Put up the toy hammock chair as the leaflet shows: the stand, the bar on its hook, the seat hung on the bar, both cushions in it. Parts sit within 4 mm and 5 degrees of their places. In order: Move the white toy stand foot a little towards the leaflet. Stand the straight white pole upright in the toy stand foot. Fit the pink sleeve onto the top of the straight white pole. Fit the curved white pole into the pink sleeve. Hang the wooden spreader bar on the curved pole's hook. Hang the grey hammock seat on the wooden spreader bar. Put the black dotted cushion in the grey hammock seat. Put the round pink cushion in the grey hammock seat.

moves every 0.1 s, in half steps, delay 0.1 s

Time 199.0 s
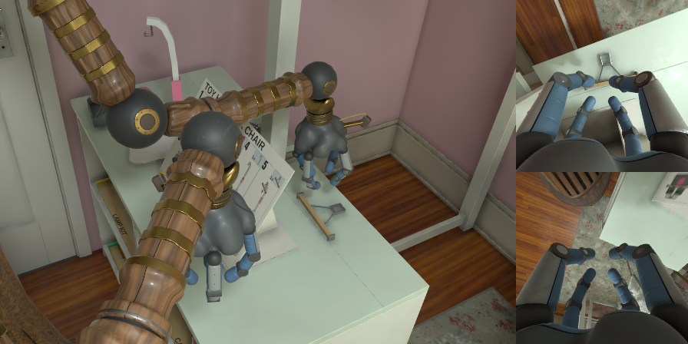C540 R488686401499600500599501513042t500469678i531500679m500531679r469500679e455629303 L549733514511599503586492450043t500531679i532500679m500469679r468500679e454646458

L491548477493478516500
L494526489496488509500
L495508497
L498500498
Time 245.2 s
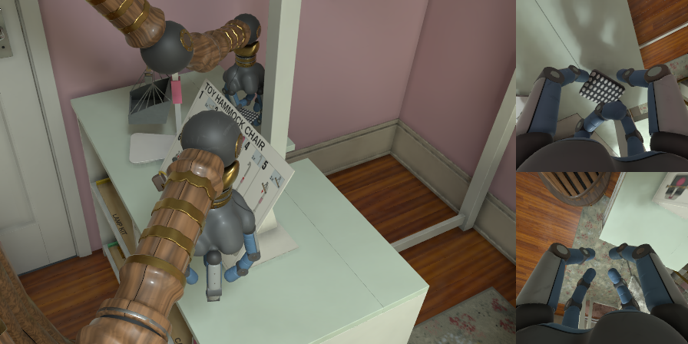C540 R488686401499600500599501513042t500469678i531500679m500531679r469500679e455629303 L500744602503600503567496574004t500549679i546500680m500526613r454500680e457641510

L498496498
hold
hold
hold
hold
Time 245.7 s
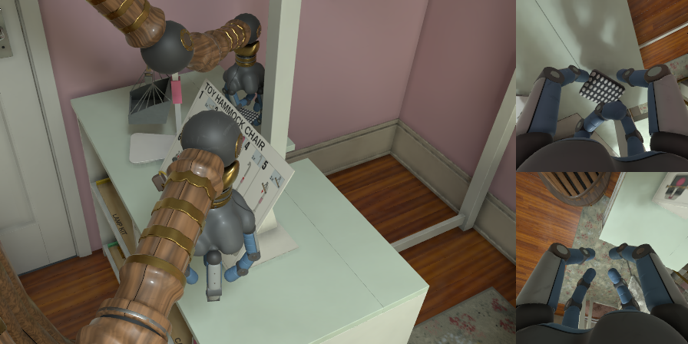C540 R488686401499600500599501513042t500469678i531500679m500531679r469500679e455629303 L500744602503600502567496574004t500549679i546500680m500526613r454500680e457641510

hold
L490482500504502501500
L478466500507504505500
L464446503512506508500
L453428507514508509500
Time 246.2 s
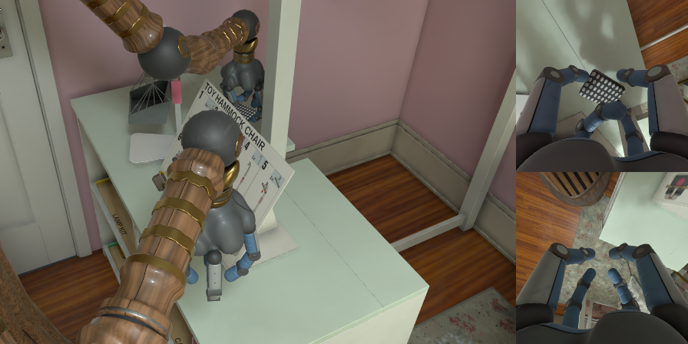C540 R488686401499600500599501513042t500469678i531500679m500531679r469500679e455629303 L495737603500600508569494572004t500549679i546500679m500526613r454500680e455644504

L445418511516508511500
L444416515519504513500
L445416519518500511500
L443416521518496511500
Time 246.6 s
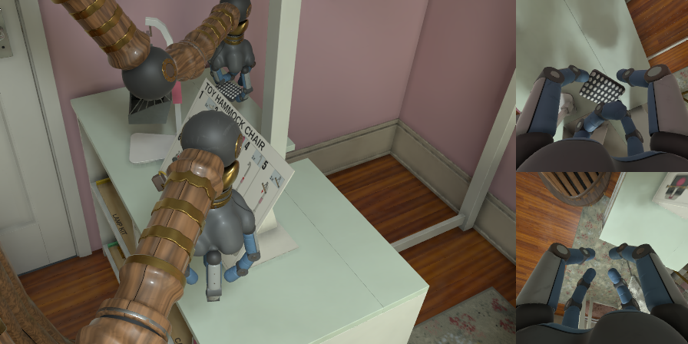C540 R488686401499600500599501513042t500469678i531500679m500531679r469500679e455629303 L484719607493597522572490569004t500549679i546500679m500526613r454500680e448650496

L442418526520492508500
L442420528520488506500
L439422530521484504500
L435424531523482502500
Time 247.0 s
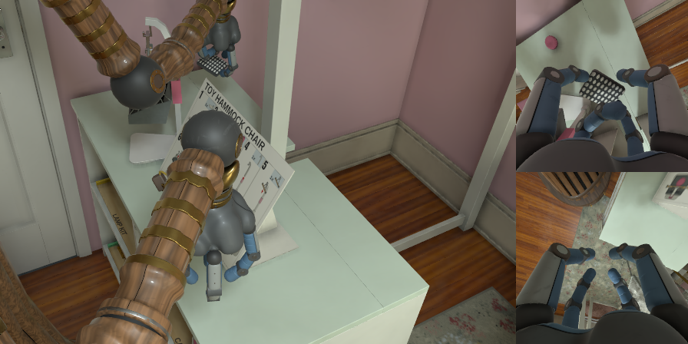C540 R488686401499600500599501513042t500469678i531500679m500531679r469500679e455629303 L471702614487593535567482572004t500549679i546500679m500526613r454500680e443653493

L431428532522482500500
L427432531524482497500
L422436530524484497500
L418444526524488497500
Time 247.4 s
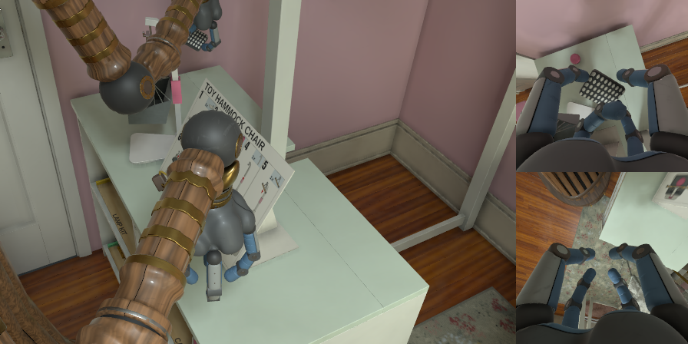C540 R488686401499600500599501513042t500469678i531500679m500531679r469500679e455629303 L455687621483586549557468576004t500549679i546500679m500526613r454500680e437655492

L412454521522494496500
L407464516520498496500
L400474512516506499500
L397486506514512499500
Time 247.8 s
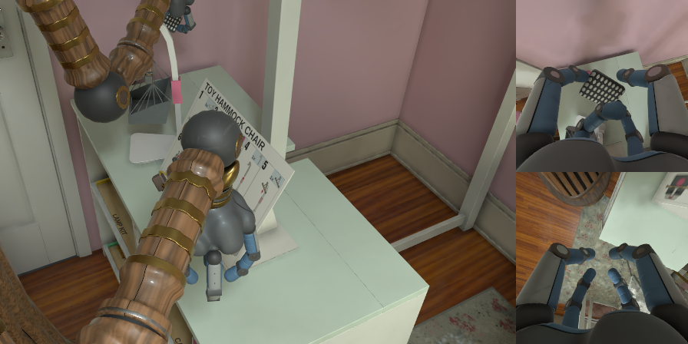C540 R488686401499600500599501513042t500469678i531500679m500531679r469500679e455629303 L439679626484579559554457572004t500550679i546500679m500526613r454500680e426659490

L396502500508518500500
L397516494504524501500
L402530489498528502500
L409542485495530503500
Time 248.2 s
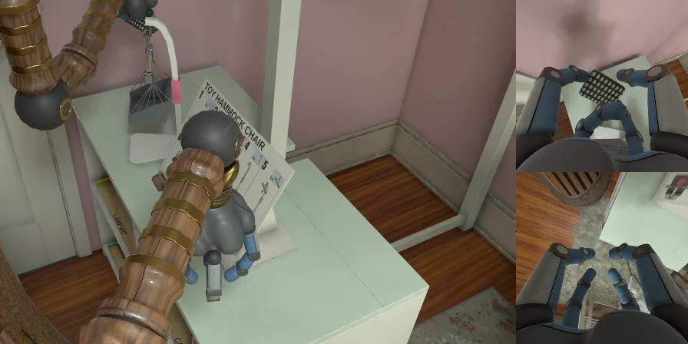C540 R488686401499600500599501513042t500469678i531500679m500531679r469500679e455629303 L414681625494576565567455559004t500550679i546500679m500526613r454500680e389663486

L419552483491532504500
L429562479487532505500
L439570479482530503500
L449574479478528504500e454488503
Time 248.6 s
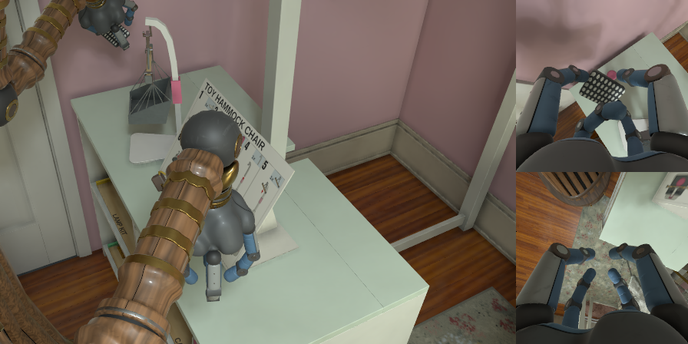C540 R488686401499600500599501513042t500469678i531500679m500531679r469500679e455629303 L400693622504580559579461547004t500550679i546500679m500526613r454500680e372660483

L457580480476526505500e464488513
L463584479474522505500e474490522
L471586477473520505500e480492531
L479588478471516506500e483492538
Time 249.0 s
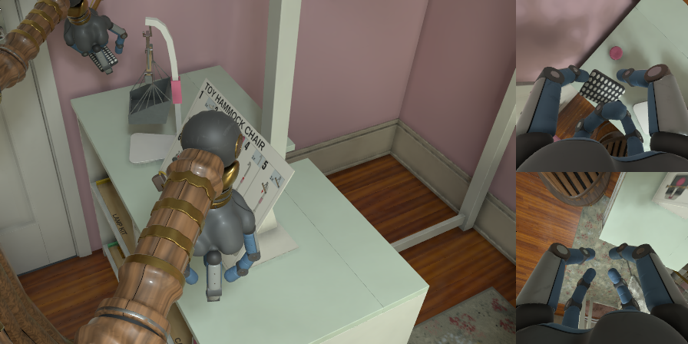C540 R488686401499600500599501513042t500469678i531500679m500531679r469500679e455629303 L392711617510590542588472538004t500550679i546500679m500526613r454500680e363658485

L487592476471512508500e489490545
L495592474469510508500e492490553
L503590475469506508500e497488558
L509586476471502508500e502488561
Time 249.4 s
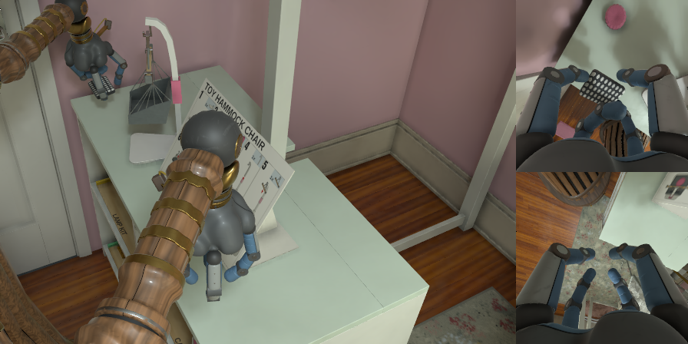C540 R488686401499600500599501513042t500469678i531500679m500531679r469500679e455629303 L391735611507598516593487534004t500550679i546500679m500526613r454500680e360655499

L512574477477500507500e505488554
L511564482483500505500e509492543
L506548489491500504500
L503536493
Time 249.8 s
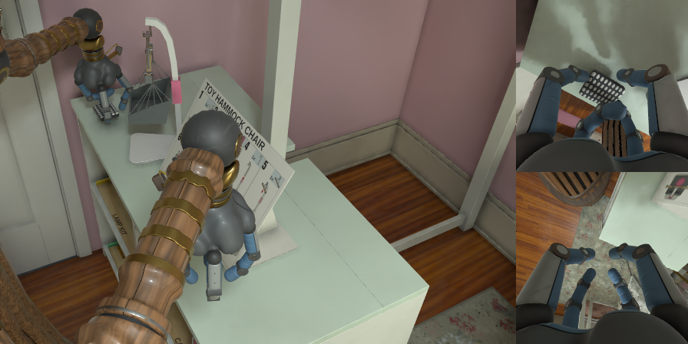C540 R488686401499600500599501514042t500469678i531500679m500531679r469500679e455629303 L393750607503600502594497535004t500550679i546500679m500526613r454500680e362653509

L499522496
L497512496
L498504498
hold
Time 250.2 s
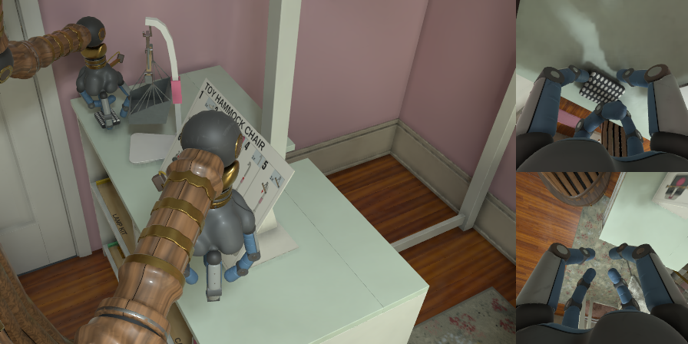C540 R488686401499600500599501513042t500469678i531500679m500531679r469500679e455629303 L393754606503600502593497535004t500550679i546500679m500526613r454500679e363653509

hold
Li505500500r495500500
L500498498
Li504500499r496500499
Li505500500r495500500
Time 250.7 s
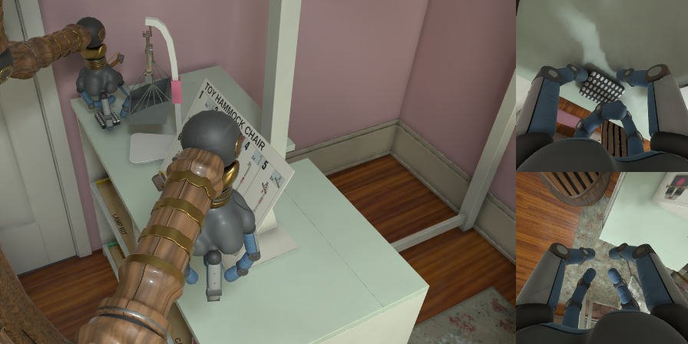C540 R488686401499600500599501513042t500469678i531500679m500531679r469500679e455629303 L393754606503600502593496535004t500550679i550500679m500526613r450500679e363653509

Li505500500r495500500
Li506500500r494500500
hold
Lr497500500
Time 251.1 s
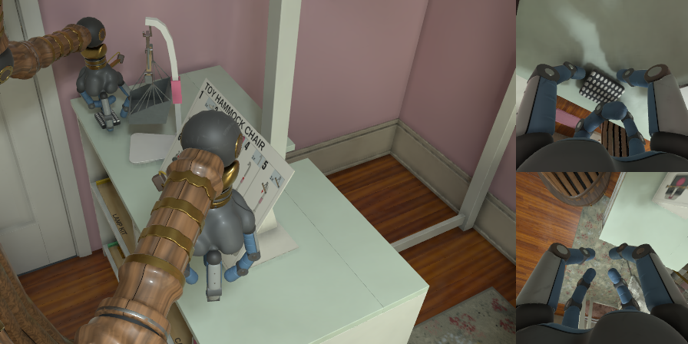C540 R488686401499600500599501513042t500469678i531500679m500531679r469500679e455629303 L393754606503600502593496535004t500550679i555500679m500526613r445500679e363653509

hold
hold
L495498497501498494500
L493498495506496487500
L489498494510494478500
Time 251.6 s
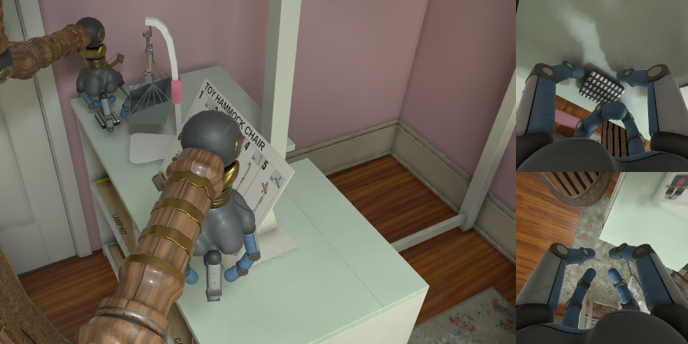C540 R488686401499600500599501513042t500469678i531500679m500531679r469500679e455629303 L393754606506600503593493536004t500550679i557500679m500526613r443500679e363654507

L486496493513494471500
L486496491516492468500
L486496491516492468500
L486498493514492469500
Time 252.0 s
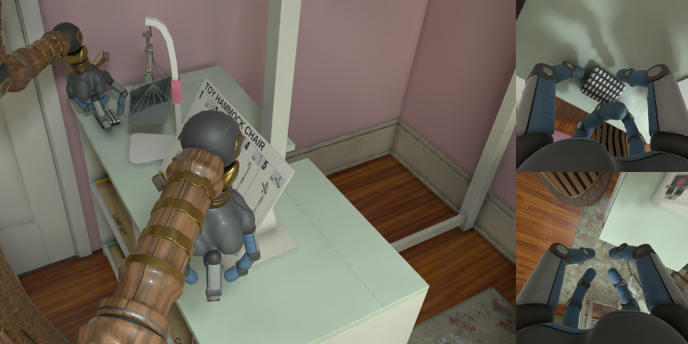C540 R488686401499600500599501513042t500469678i531500679m500531679r469500679e455629303 L391753605524596512588473539004t500550679i557500679m500526613r443500679e365657497

L486500493514492469500
L486504493514492469500
L486504493514492469500
L488504492514492469500
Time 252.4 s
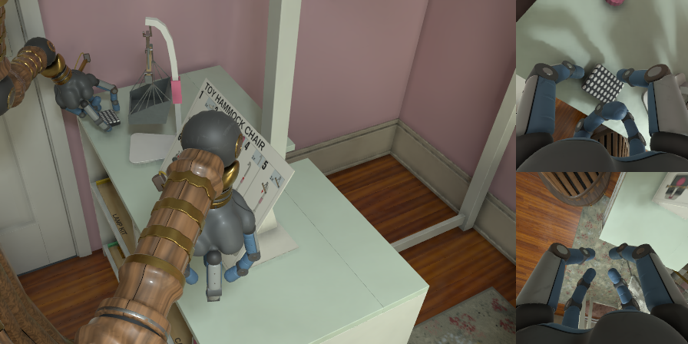C540 R488686401499600500599501513042t500469678i531500679m500531679r469500679e455629303 L389753604547584526575446539004t500550679i557500679m500526613r443500679e370659488

L488506492515492471500
L489506494512494477500
L493504495507496484500
hold
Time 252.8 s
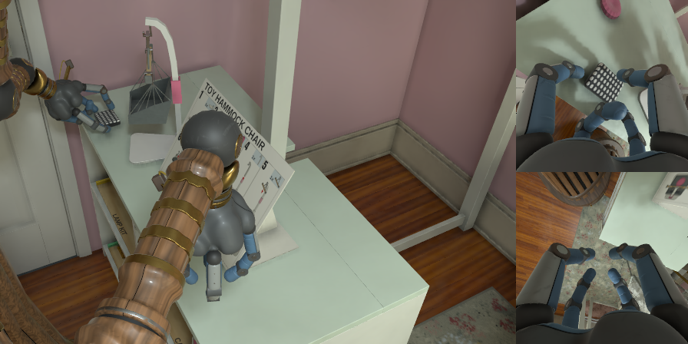C540 R488686401499600500599501513042t500469678i531500679m500531679r469500679e455629303 L388754603559572536562431537004t500550679i557500679m500526613r443500679e370660487

L498500498
hold
hold
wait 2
L498500500
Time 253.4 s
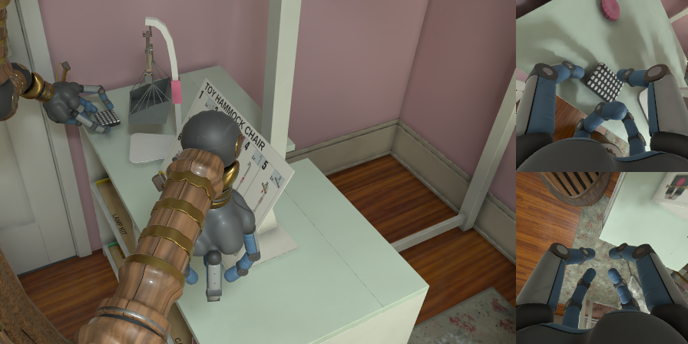C540 R488686401499600500599501513042t500469678i531500679m500531679r469500679e455629303 L388754603561570537559428537004t500550679i557500679m500526613r443500679e370660487

hold
hold
L500500498
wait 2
Li495500501r505500501
hold
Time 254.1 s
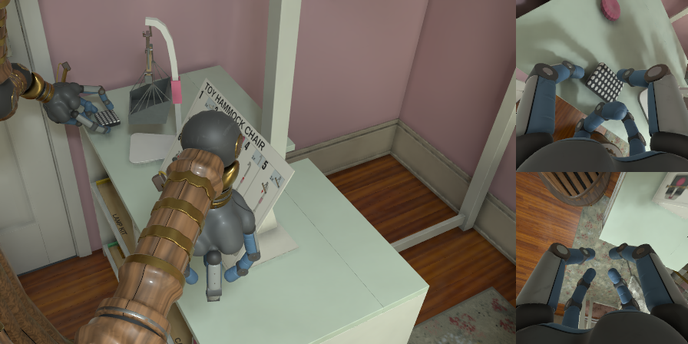C540 R488686401499600500599501513042t500469678i531500679m500531679r469500679e455629303 L388755603561570537559428537004t500550679i557500679m500526613r443500679e370660488

Li495500500r505500500
Li494500500r506500500
Li494500499r507500499
Li494500500
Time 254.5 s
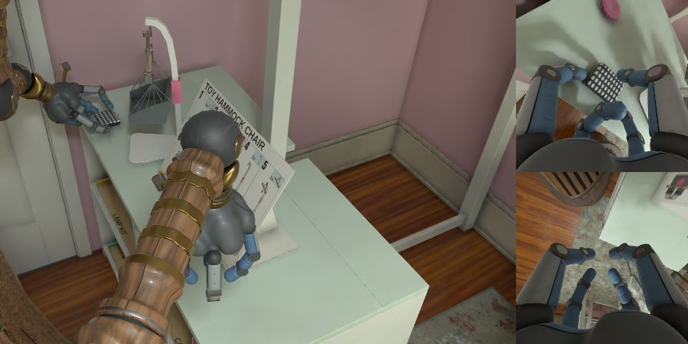C540 R488686401499600500599501513042t500469678i531500679m500531679r469500679e455629303 L388755603561570537559428537004t500550679i550500680m500526613r450500680e370660488

Li494500499r506500499
Li495500500r505500500
Li494500499r506500500
Li493500499
Li492499498r508499498
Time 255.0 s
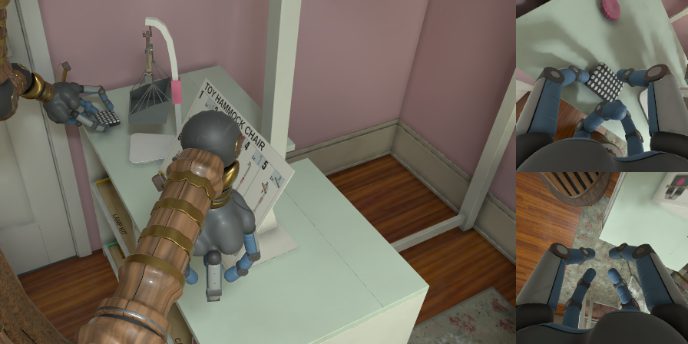C540 R488686401499600500599501513042t500469678i531500679m500531679r469500679e455629303 L388755603561570537559428537004t500550679i545500680m500526613r455500680e370660488

Li491499497r509499497
L498498500
L498490498
L498478498
L500466500
L500458500
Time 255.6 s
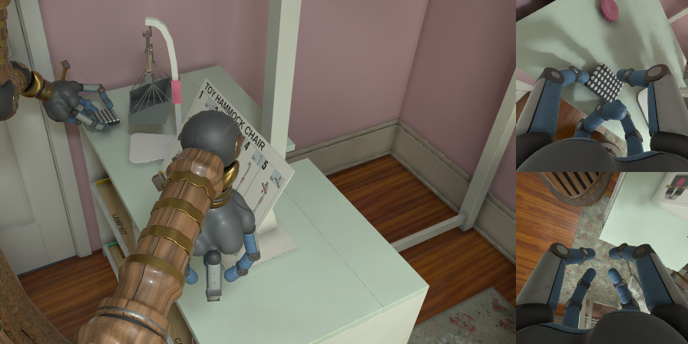C540 R488686401499600500599501513042t500469678i531500679m500531679r469500679e455629303 L387752603561570537559428537004t500549679i545499679m500526613r455499680e372660486

L498462498
L498472498
hold
L498496498
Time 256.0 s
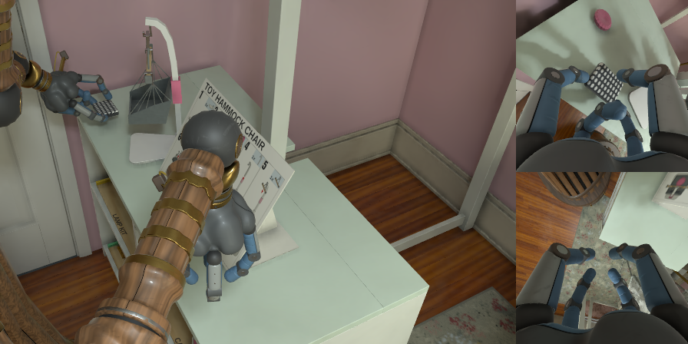C540 R488686401499600500599501513042t500469678i531500679m500531679r469500679e455629303 L388745603561570537559428537004t500550679i545499679m500526613r455499680e374661484

hold
hold
L501484494498504500500
L504466487493508504500
